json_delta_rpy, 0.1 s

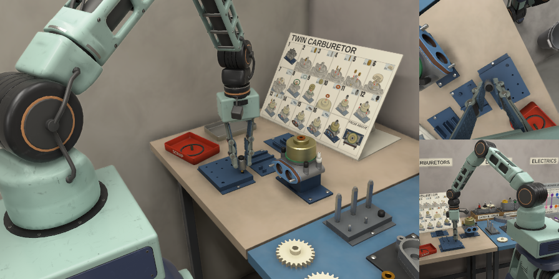R 290 -462 61, -1 1 -100, 28 96 1, 22. Base. Camera -539 -2 610, 81 -37 -46, -45 -89 -9

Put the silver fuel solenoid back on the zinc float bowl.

{"arm": {"position": {"x": -1.9, "y": -0.8, "z": 18.2}, "rotation": {"roll": -0.1, "pitch": 0.0, "yaw": 7.7}, "grip": 0.10}}
